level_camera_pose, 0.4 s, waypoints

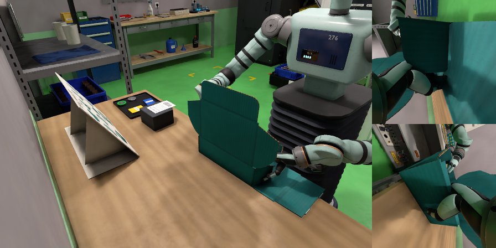R 79 527 743, -31 89 -33, 62 -7 -78, 10, tips 10 30 103, 14 52 105, 3 53 105. L 220 533 538, -62 70 -34, 61 17 -77, 0, tips 10 -32 103, 18 -40 104, 7 -44 105. Base. Camera 1355, -2 52 86, 100 4 0
R520632436469589467562493422010t500500500i500500500m500500500 L555633385438570466561517423000t500500500i500500500m500500500 B500500500

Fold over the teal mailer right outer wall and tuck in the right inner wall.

R520631435461589478561508421015t500497500i499503500m500503500 L555634385437568464561517423000t508472484i498517490m497512493
